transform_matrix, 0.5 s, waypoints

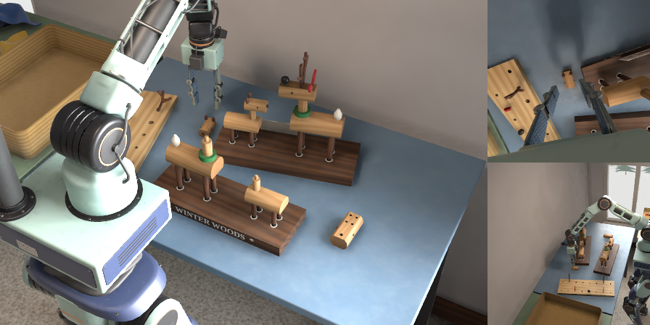R 576 131 109, -1 -1 -100, 19 -98 1, 52. Base. Camera -602 -708 1208, 63 38 -68, 51 -86 -2
matrix: 0.983 0.186 -0.011 0.576 0.185 -0.983 -0.008 0.131 -0.012 0.006 -1.000 0.109; gripper: 0.052
base: 0.000 0.000 0.000

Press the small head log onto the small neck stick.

matrix: 0.982 0.190 -0.003 0.576 0.190 -0.982 -0.003 0.130 -0.003 0.002 -1.000 0.071
